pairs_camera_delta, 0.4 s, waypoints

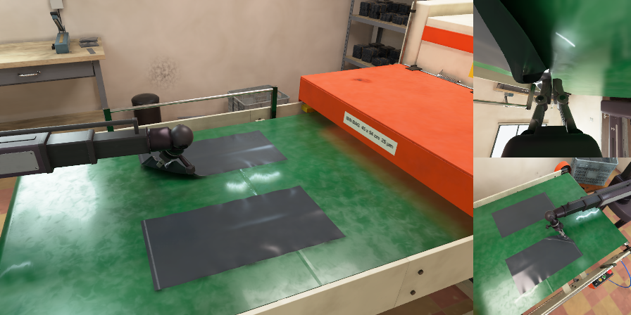R -266 20 1246, -49 43 76, -46 61 -65, 2. Camera 1530, 0 -86 -51

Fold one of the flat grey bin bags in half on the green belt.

position x=+5 y=-9 z=+9 rotation rx=+1.0 ry=-0.2 rz=+0.4 grip=+2
